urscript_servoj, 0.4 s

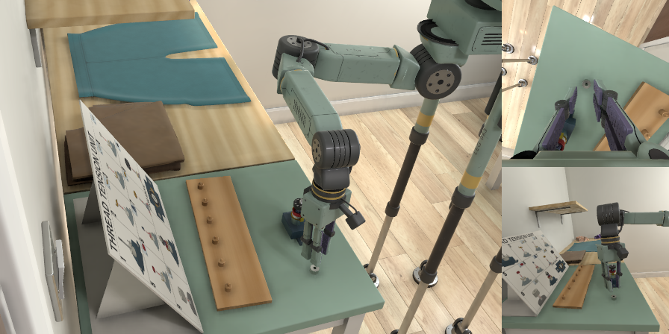R joints 6 96 -87 97 -83 88 -29, 609 378 61, -2 8 -100, 87 50 2, 28. Torso joints 609. Camera 969 1082 885, -21 -75 -63, -98 20 9
servoj([0.1011, 1.6675, -1.5102, 1.6881, -1.4503, 1.5397, -0.5012])
rq_move(196)
set_torso([0.609])

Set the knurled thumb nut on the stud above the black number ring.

servoj([0.0395, 1.6672, -1.5592, 1.6416, -1.4704, 1.5658, -0.5483])
